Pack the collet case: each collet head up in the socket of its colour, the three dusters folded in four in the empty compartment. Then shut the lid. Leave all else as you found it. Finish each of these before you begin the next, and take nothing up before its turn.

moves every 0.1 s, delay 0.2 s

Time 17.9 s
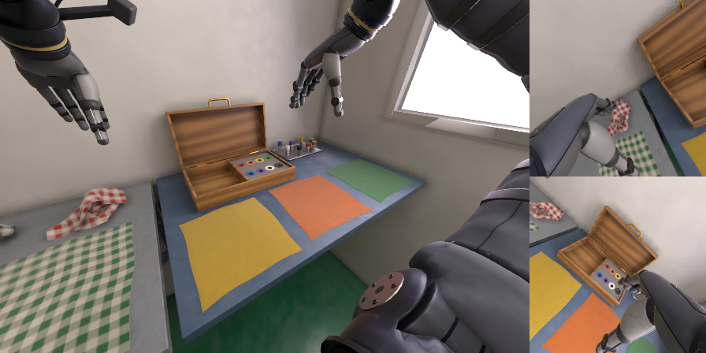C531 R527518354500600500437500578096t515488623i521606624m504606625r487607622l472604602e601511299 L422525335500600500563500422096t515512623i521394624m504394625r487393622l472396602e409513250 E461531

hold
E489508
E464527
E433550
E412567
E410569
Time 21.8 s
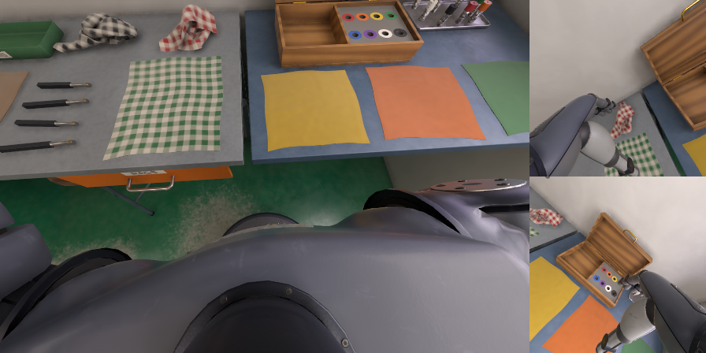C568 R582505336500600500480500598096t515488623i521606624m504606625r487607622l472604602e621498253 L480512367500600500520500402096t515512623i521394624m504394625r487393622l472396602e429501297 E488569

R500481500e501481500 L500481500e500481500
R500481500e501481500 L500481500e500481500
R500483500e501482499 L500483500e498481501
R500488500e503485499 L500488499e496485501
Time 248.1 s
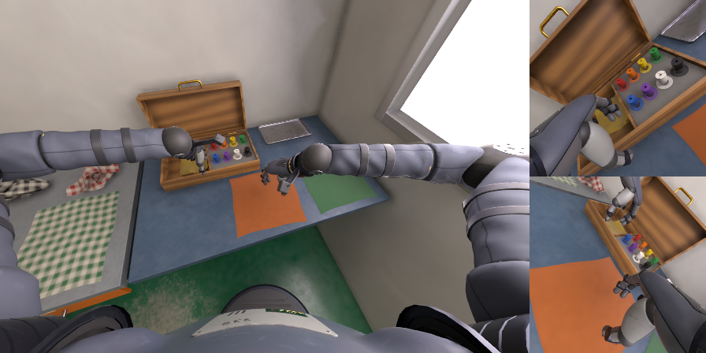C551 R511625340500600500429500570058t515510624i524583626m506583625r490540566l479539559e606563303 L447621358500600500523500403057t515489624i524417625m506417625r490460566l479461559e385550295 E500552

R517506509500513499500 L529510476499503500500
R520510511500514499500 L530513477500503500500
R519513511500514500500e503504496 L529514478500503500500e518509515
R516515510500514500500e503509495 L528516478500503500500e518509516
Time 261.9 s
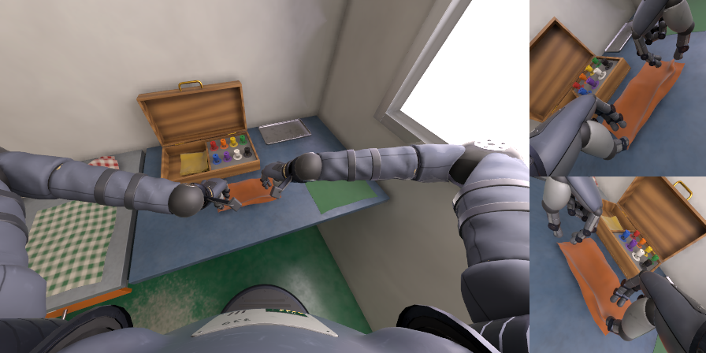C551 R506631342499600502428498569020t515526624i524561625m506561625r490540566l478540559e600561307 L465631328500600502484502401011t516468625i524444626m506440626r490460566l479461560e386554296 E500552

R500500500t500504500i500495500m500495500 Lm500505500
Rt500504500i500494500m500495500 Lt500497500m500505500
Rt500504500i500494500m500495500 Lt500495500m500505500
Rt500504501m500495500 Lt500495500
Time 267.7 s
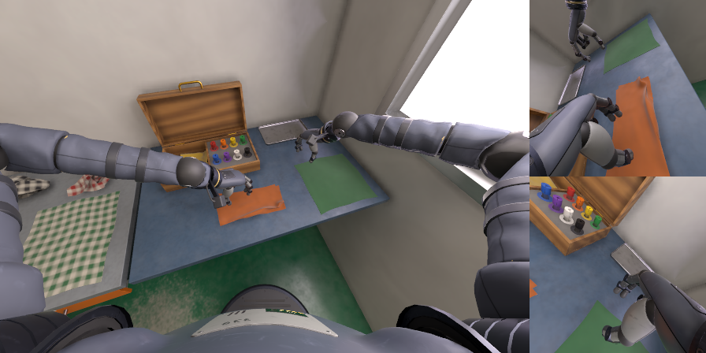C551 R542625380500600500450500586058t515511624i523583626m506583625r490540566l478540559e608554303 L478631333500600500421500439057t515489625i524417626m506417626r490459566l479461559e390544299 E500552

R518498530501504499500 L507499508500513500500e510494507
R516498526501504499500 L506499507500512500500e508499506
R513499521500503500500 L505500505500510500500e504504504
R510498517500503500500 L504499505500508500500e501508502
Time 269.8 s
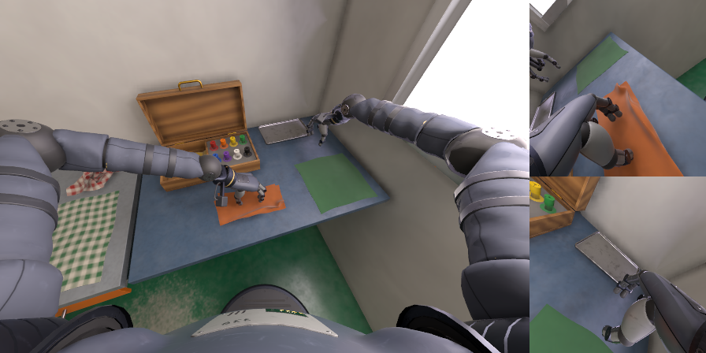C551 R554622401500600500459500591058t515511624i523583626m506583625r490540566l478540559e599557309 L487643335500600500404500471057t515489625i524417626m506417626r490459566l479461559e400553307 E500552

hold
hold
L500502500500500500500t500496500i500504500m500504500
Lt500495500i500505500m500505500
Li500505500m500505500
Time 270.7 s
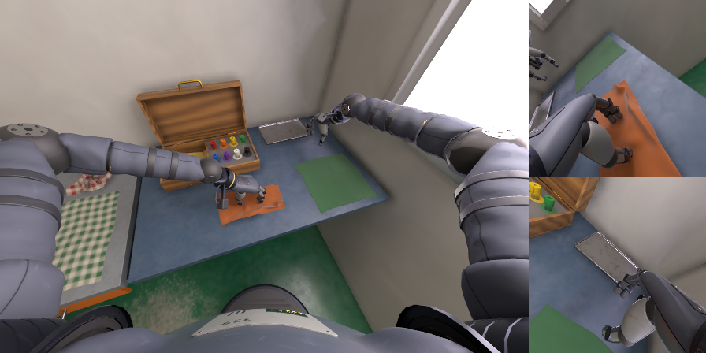C551 R554623401500600500459500591058t515511624i523583626m506583625r490540566l478540559e599557309 L487644336500600500404500471048t515486625i524422626m506423625r490459566l479461559e400554307 E500552

Lt500495500i500506500m500505500
Lt500495500i500506500m500505500
Lt500495500i500506500m500505500
Lt500494500i500506500m500505500
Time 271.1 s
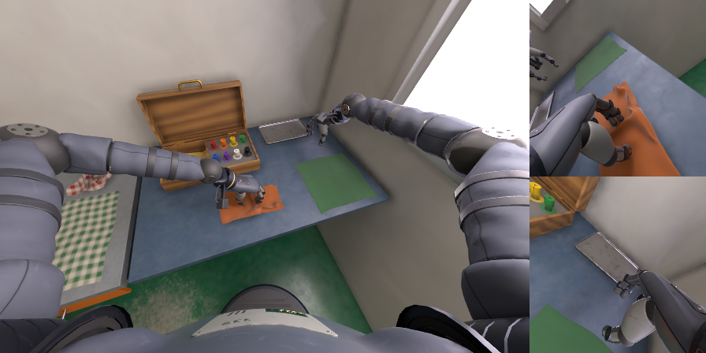C551 R554622401500600500459500591058t515511624i523583626m506583625r490540566l478540559e599557309 L487644336500600500404500471036t515481625i524430626m506429625r490459566l479461559e400554307 E500552

Lt500494500i500506500m500505500
Lt500494500i500506500m500505500
Lt500494500i500506500m500505500
Lt500493500i500506500m500505500
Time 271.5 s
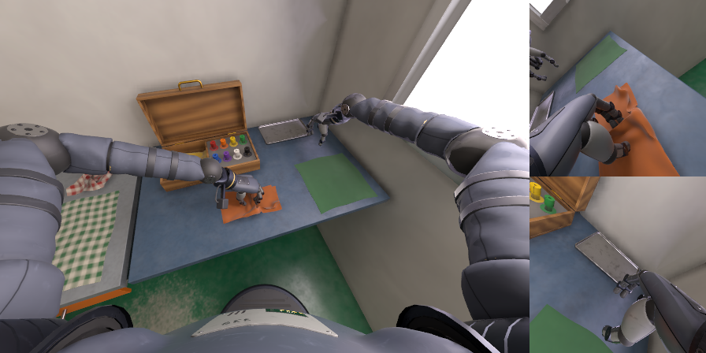C551 R554622401500600500459500591058t515511624i523583626m506583625r490540566l478540559e599557309 L487644336500600500404500471026t515476625i524435626m506435625r490459566l479461559e400554307 E500552

Lt500493499i500507499m500505500
Lt500493499i500507499m500505500
Lt500494500i500506500m500505500
L499502499i499505500m500505500
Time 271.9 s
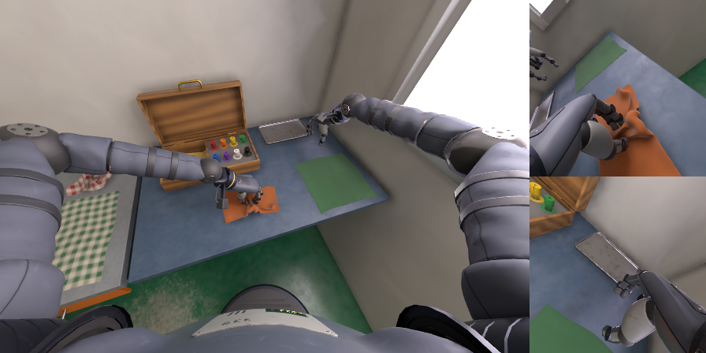C551 R554622401500600500459500591058t515511624i523583626m506583625r490540566l478540559e599557309 L487644336500600500404500471011t515469625i524444625m506441625r490459566l479461559e400554307 E500552

Lt501495500i499505500m500505500
Lt501493500i499506499m500506500
Lt501492499m500506499
Lt501495499m500507499
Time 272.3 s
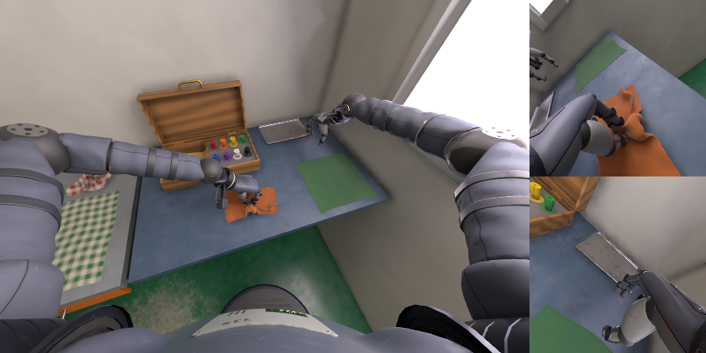C551 R554622401500600500459500591058t515511624i523583626m506583625r490540566l478540559e599557309 L487644336500600500404500471003t514465625i524448626m507446626r490459566l479461559e400554307 E500552

Lt501486496i498506498m499506497
Lt503472489i496513495m498512493r500500498l500499498
Lt505459480i494519491m497518489r500500497l501500497
Lt506457477i493520490m498520488l501500497
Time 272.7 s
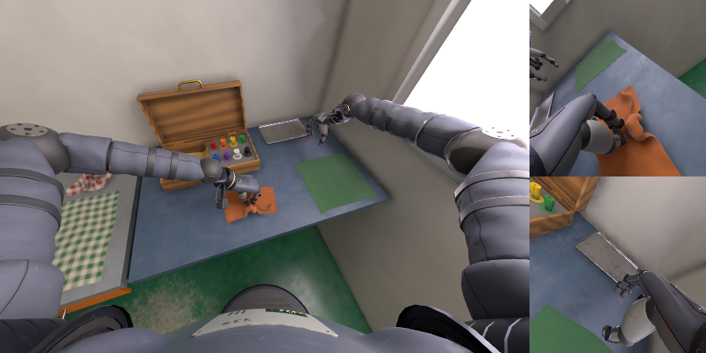C551 R554622401500600500459500591058t515511624i523583626m506583625r490540566l478540559e598557309 L487644336500600500404500471000t514464626i524450626m507449626r490459566l479461559e400554307 E500552

Lr500500497l501499497
Lr500500497l501499498
Lm498520488l500500498
Lt507458477r500500497l500500498
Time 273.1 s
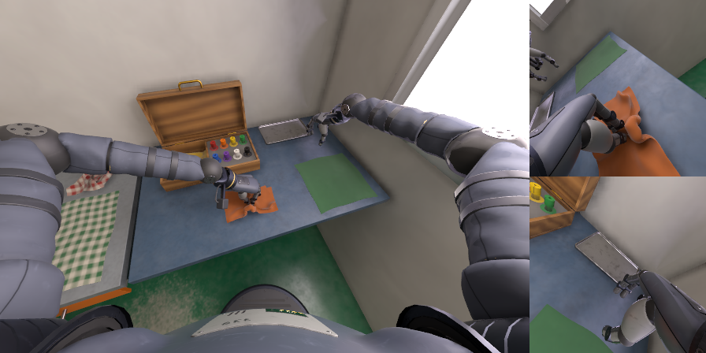C551 R554622401500600500459500591058t515511624i523583626m506583625r490540566l478540559e598557309 L487644336500600500404500471000t514462625i524452625m506449626r490459562l479460556e400554307 E500552

Ll500500498
Lr500499497l500499498
Ll500499498
Lr500499498
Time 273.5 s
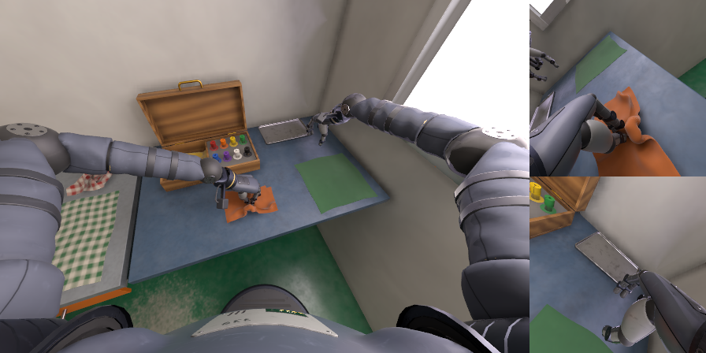C551 R554622401500600500459500591058t515511624i523583626m506583625r490540566l478540559e599557309 L487644336500600500404500471000t514462625i524452625m506449626r490459558l479460553e400554307 E500552

L498501500r500499498l500499499
L498498500l500499499
L499494500r499499499
L500490500
L500487500
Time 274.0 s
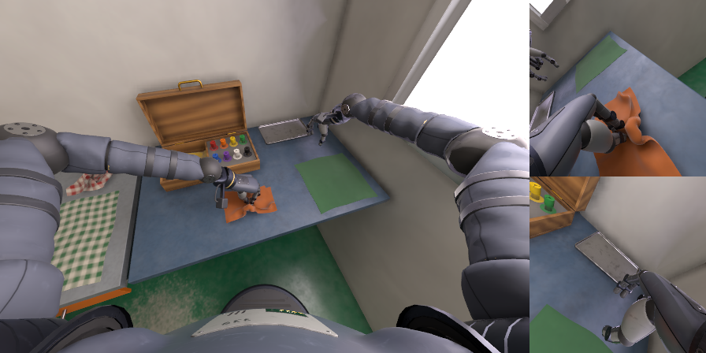C551 R554623401500600500459500591058t515511624i523583626m506583625r490540566l478540559e599557309 L487642335500600500404500471000t514461625i524453625m506450626r490458556l478458551e399553307 E500552

L500485499r500499500
L500484499
L500485500
L500487500
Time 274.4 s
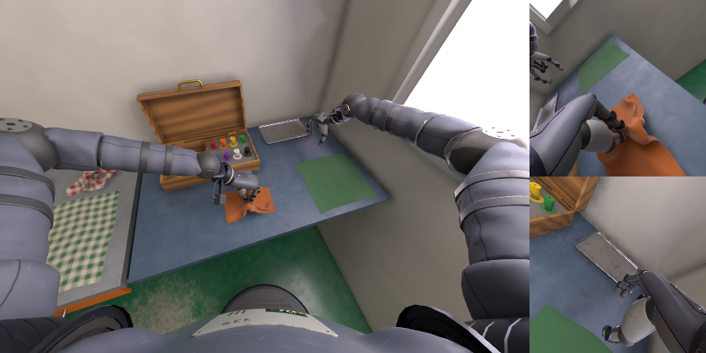C551 R554622401500600500459500591058t515511624i523583626m506583625r490540566l478540559e599557309 L487637335500600500404500471000t514461625i524453625m506450626r490457556l478458551e398551306 E500552

L500489500e499492499
L500492500e500491500
L500495500e500494500
L500498500e500498500
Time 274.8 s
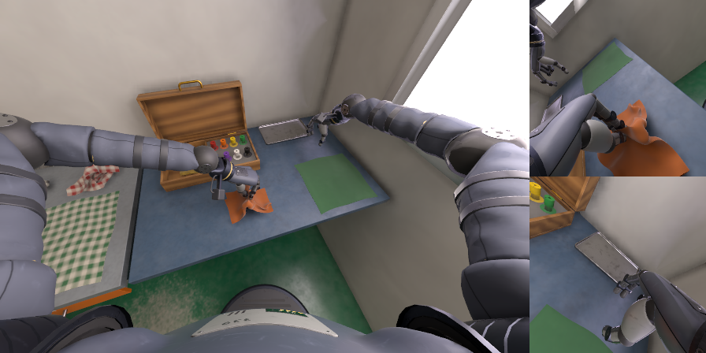C551 R554624401500600500459500591058t515511624i523583626m506583625r490540566l478540559e598558309 L487633335500600500404500471000t514461625i524453625m506450626r490457556l478458551e397548305 E500552

Le500500500
hold
hold
L500496500
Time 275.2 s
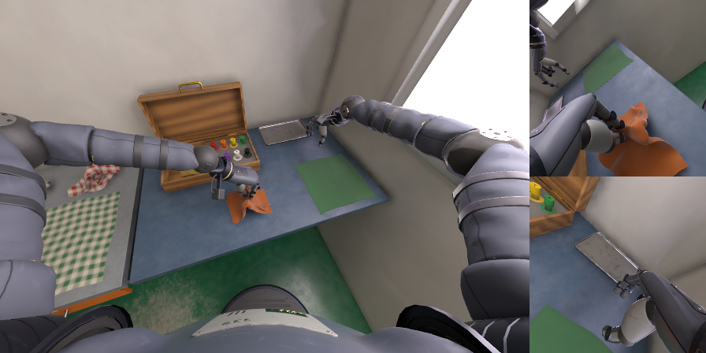C551 R554624401500600500459500591058t515511624i523583626m506583625r490540566l478540559e598558309 L487633335500600500404500471000t514461625i524453625m506450626r490457556l478458551e397548305 E500552

L500491500500499500500
L500487499
L499484499500498500500
L499481500
L499479500500498500500
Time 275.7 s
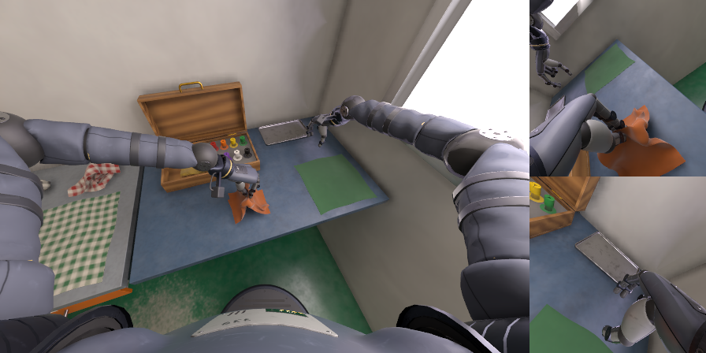C551 R554624401500600500459500591058t515511624i523583626m506583625r490540566l478540559e598558309 L487628335500600500405500470000t514461625i524453625m506450626r490457556l478458551e396545304 E500552

L497478499
L495480498500498500500
L492483498500494500500
L489487498500490500500e490488489
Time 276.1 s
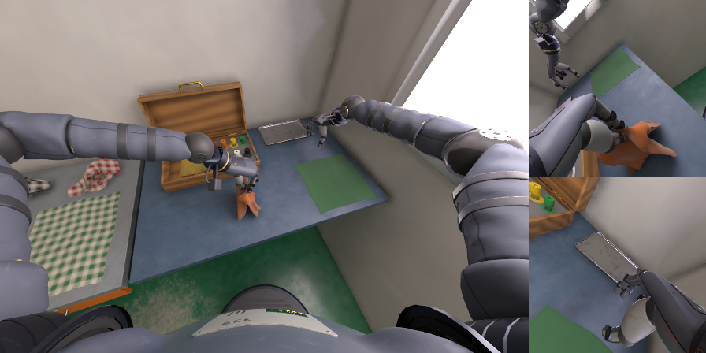C551 R554624401500600500459500591058t515511624i523583626m506583625r490540566l478540559e598558309 L486621335500600500405500468000t514461625i524453625m506450626r490457556l478458551e394542302 E500552

L488491498500487500500e490491489
L487494497500485500500e490494489
L484494497500484500500
L482494497500484500500
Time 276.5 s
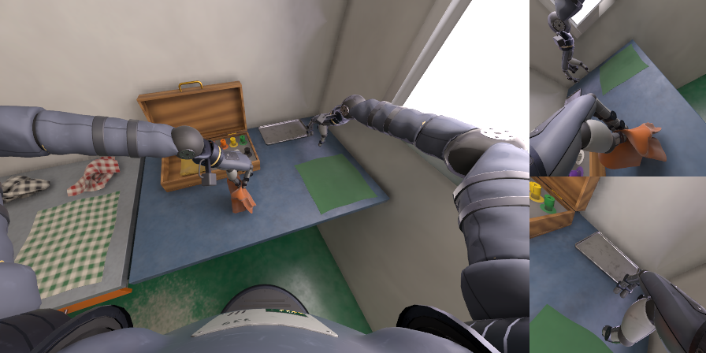C551 R554623401500600500459500591058t515511624i523583626m506583625r490540566l478540559e598557309 L481614334500600500412500453000t514461625i524452625m506450626r490457556l478458551e389537296 E500552

L482494497500484501500
L482494497500484501500
L482494496500484500500
R500500500 L482494496499484500500
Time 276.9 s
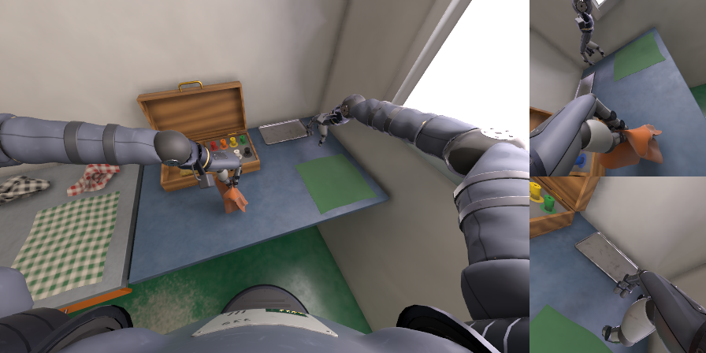C551 R554623401500600500459500591058t515511624i523583626m506583625r490540566l478540559e599558309 L474611333500600500426500433000t514461625i524452625m506450626r490457556l478458551e383537290 E500552

L481495497499484500500
L481495498500483500500
L482497499500483501500e492500490
L482498501500484501500e495498492
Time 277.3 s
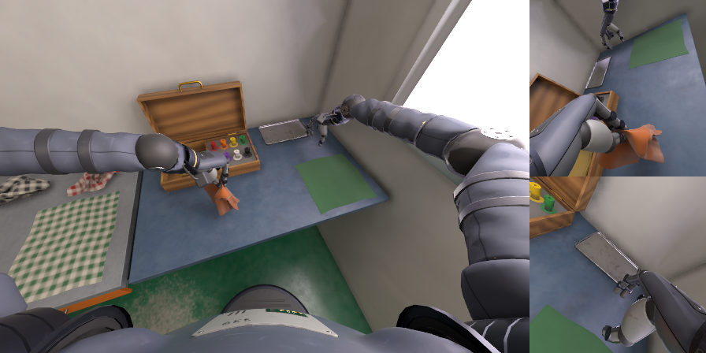C551 R554623401500600500459500591058t515511624i523583626m506583625r490540566l478540559e598558309 L465609332500600500445500417000t514461625i524452625m506450626r490457556l478458551e377539284 E500552

L482499503500484501500
L482499503500484500500
L482500504500484500500
L482501505500484501500
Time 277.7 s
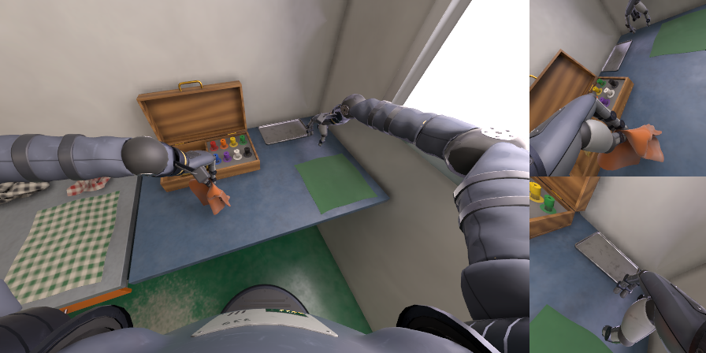C551 R554623401500600500459500591058t515511624i523583626m506583625r490540566l478540559e598557309 L457607332500600500467500405000t514461625i524452625m506450626r490457556l478458551e375539280 E500552

L482501506500484501500
L482501506500484500500
L481501506500484500500
L481501505500484500500
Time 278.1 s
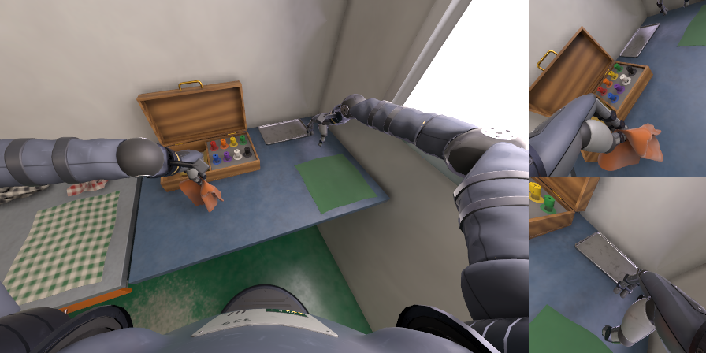C551 R554623401500600500459500591058t515511624i523583626m506583625r490540566l478540559e598557309 L449608334500600500491500400000t514461625i524452625m506450626r490457556l478458551e374541279 E500552

L483501505500484500500t506459477e501498501
L484501505500484501500e502497503
L486502506500484501500e503498505
L487503508500486500500
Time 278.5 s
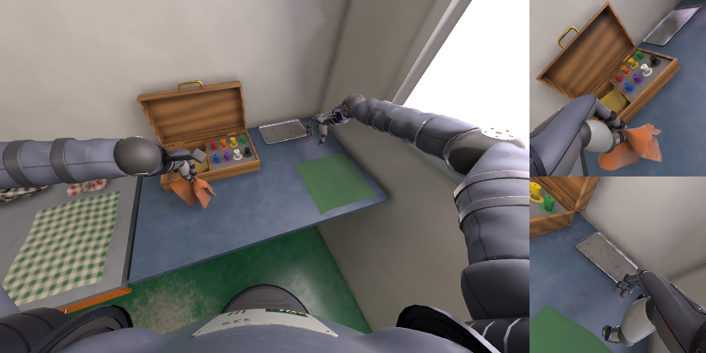C551 R554623401500600500459500591058t515511624i523583626m506583625r490540566l478540559e599558309 L441609337500600500515500401000t514461625i524452625m506450626r490457556l478458551e374541278 E500552

L487505511500491500500
L487507513
L489508515
L491509517
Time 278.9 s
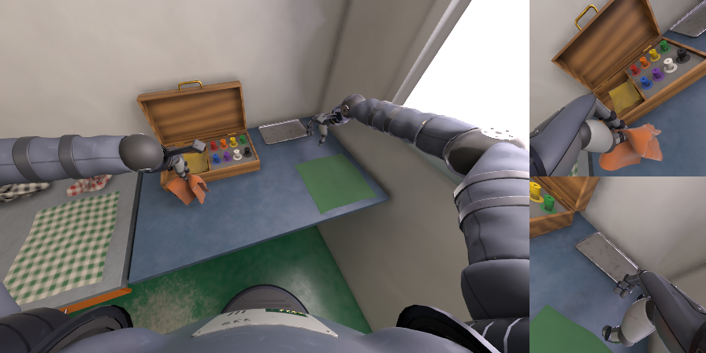C551 R554623401500600500459500591058t515511624i523583626m506583625r490540566l478540559e598557309 L436610340500600500532500405000t514461625i524452625m506450626r490457556l478458551e374541279 E500552

L492509518
L493509518
L493509517
L492510517
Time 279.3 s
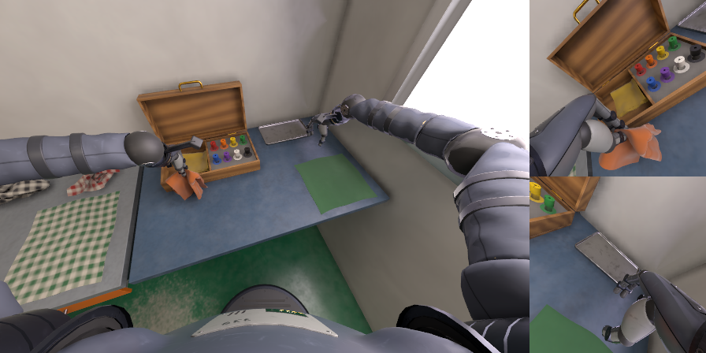C551 R554623401500600500459500591058t515511624i523583626m506583625r490540566l478540559e598557309 L431614348500600500532500405000t514461625i524452625m506450626r490457556l478458551e375543281 E500552

L493509518e504500507
L494510518e505500508
L494510517e506501508
L494510517
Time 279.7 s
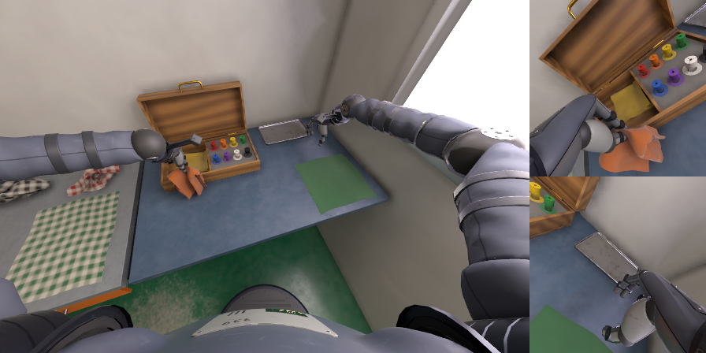C551 R554624401500600500459500591058t515511624i523583626m506583625r490540566l478540559e598558309 L428619356500600500532500405000t514461625i524452625m506450626r490457556l478458551e377545284 E500552

L494508518
L494509518
L494508518
L493508519
